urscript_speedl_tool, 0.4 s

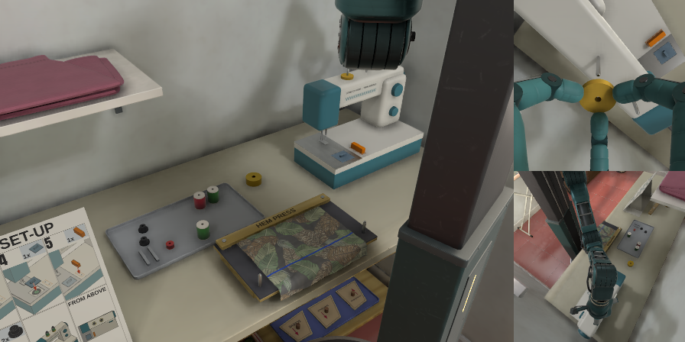R 313 428 1315, -1 100 -1, -63 -1 -78, 31, tips 0 -26 136, 20 12 137, -19 11 137. Base. Camera 771, -1 55 83, 100 2 0

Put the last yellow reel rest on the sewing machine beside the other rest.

speedl(in_tool([0.014, -0.007, 0.007, 0.00, 0.00, 0.00]), a=5)
rq_move(226)
set_thumb([0.000, 0.000, 0.000])
set_index([0.000, 0.000, 0.000])
set_middle([0.000, 0.000, 0.000])
set_base([0.000, 0.000, 0.000])
